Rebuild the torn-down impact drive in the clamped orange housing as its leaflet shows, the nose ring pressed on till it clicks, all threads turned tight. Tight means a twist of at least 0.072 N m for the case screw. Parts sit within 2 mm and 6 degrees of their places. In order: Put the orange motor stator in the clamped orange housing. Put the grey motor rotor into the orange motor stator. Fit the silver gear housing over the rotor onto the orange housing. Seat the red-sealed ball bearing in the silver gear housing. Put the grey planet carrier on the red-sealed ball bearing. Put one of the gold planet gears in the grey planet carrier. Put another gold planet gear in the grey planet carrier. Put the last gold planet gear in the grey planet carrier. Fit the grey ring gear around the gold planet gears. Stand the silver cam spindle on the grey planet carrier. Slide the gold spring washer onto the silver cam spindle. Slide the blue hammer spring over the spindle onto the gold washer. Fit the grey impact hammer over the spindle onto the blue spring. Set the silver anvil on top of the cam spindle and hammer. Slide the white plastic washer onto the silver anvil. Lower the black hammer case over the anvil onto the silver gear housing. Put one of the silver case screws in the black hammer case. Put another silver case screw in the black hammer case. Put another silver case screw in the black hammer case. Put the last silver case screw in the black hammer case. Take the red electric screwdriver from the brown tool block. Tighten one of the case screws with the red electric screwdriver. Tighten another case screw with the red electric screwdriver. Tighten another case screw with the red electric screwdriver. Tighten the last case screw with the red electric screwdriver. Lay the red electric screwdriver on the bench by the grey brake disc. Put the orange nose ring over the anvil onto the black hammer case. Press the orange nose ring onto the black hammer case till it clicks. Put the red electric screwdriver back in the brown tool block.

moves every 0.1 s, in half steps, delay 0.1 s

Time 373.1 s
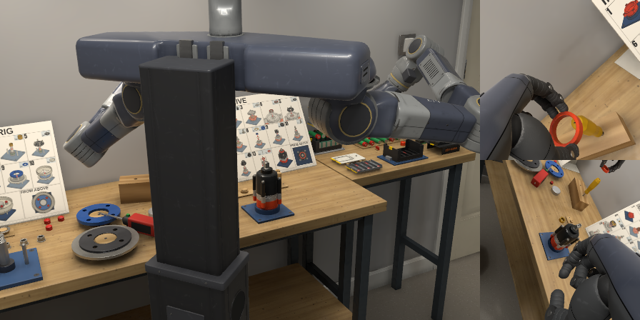C520 R582605584500600499405500532007t518531606i518563608m506544574r490540566l479539559e619577508 L431615650500600500528500404040t515483624i523427625m506427625r490458556l478459551e400605570

B526464575
B526464575
B525465573
B524467568
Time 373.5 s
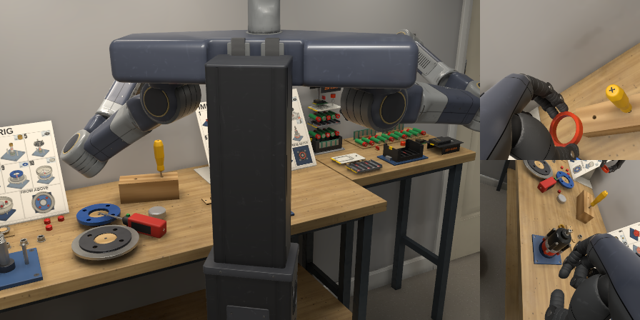C520 R577605610500600498400500506007t518531606i518563608m506544574r490540566l479539559e633577550 L415615635500600500552500414040t515483624i523427625m506427625r490458556l478459551e405605548

B522470562
B518474554
B514478545
B511483534
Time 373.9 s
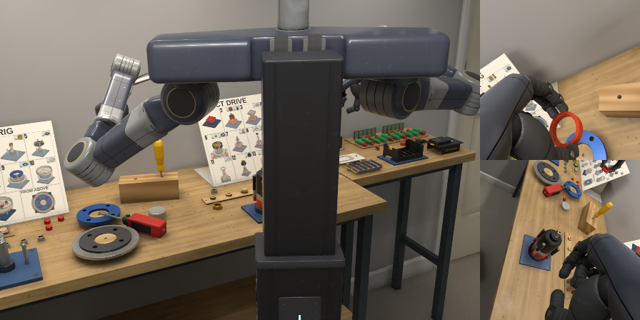C520 R571605626500600498401500490007t518531606i518563608m506544574r490540566l479539559e635577572 L406615624500600500565500424040t515483624i523427625m506427625r490458556l478459551e410605538

B507489522
B503495510
hold
hold
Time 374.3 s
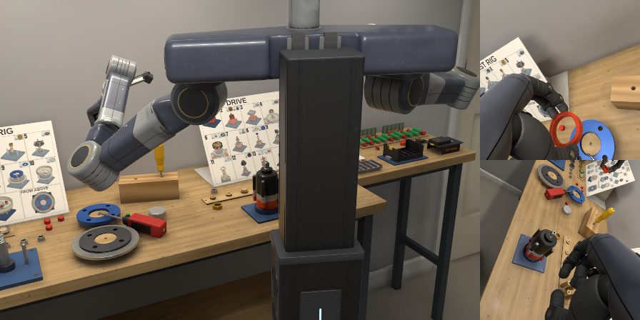C520 R567605633501600498402500482007t518531606i518563608m506544574r490540566l479539559e636577583 L403615619500600500571500429040t515483624i523427625m506427625r490458556l478459551e413605533

hold
hold
hold
hold
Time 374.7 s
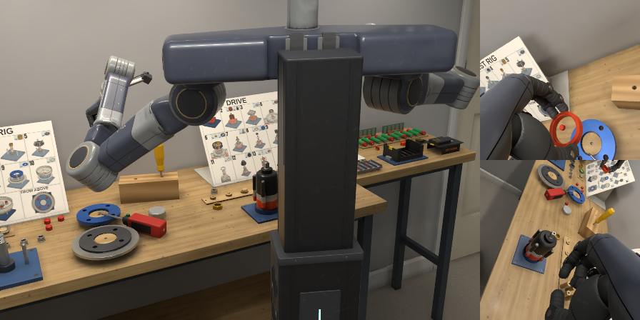C520 R566605632501600499402500482007t518531606i518563608m506544574r490540566l479539559e635577583 L403615618500600500570500429040t515483624i523427625m506427625r490458556l478459551e413605533

hold
hold
L527498503500508500500
L557498512500516500500
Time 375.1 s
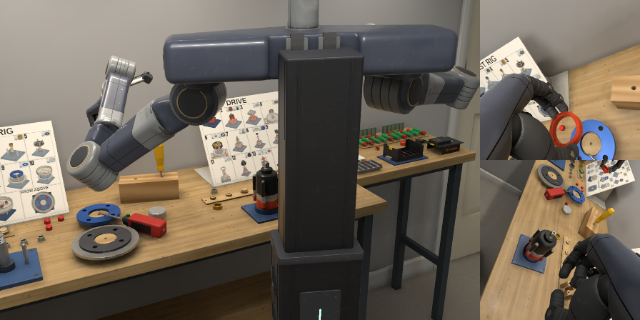C520 R566605632501600499402500482007t518531606i518563608m506544574r490540566l479539559e635577583 L403615619500600500570500429040t515483624i523427625m506427625r490458556l478459551e413606534

L580498520500524500500
L593498524500528500500e505500529
L598498524500528500500e505498534
L598498524500528500500e507498537
